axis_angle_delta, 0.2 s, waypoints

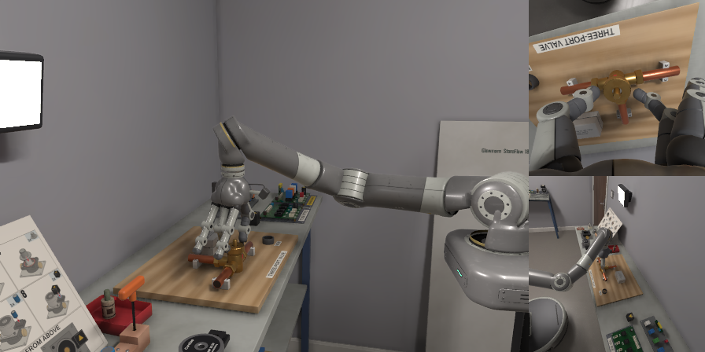R 703 -27 968, 0 0 -100, 34 94 0, 58, tips 0 -42 175, 30 118 163, 0 39 178, -30 122 159. Base. Camera 443 1036 1379, 16 -96 -21, -99 -16 -1

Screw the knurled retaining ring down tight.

position: 0.0 0.0 -0.1; rotation: 0.07 -0.13 -0.99 0.1; gripper: 5.2; thumb: 0.0 0.4 0.0; index: 0.0 0.7 -0.6; middle: 0.0 -0.5 0.0; ring: 0.0 0.2 -0.2
base: 0.0 0.0 0.0
